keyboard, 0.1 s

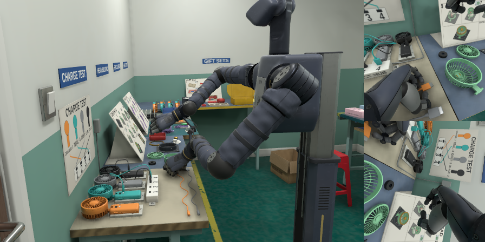R -154 370 1449, -65 57 50, -61 0 -79, 7, tips 18 31 107, 18 63 108, 7 44 74, -10 40 66, -21 39 60. L -46 524 1305, 0 85 53, 99 -6 11, 12, tips 16 -27 107, 18 -66 107, 6 -43 74, -10 -40 66, -21 -39 60. Base. Camera 521, -1 21 98, 100 3 0

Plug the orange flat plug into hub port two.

R> x1 L> f1 x2 thumb 0 -2 0 index 0 2 0 ring 0 0 1
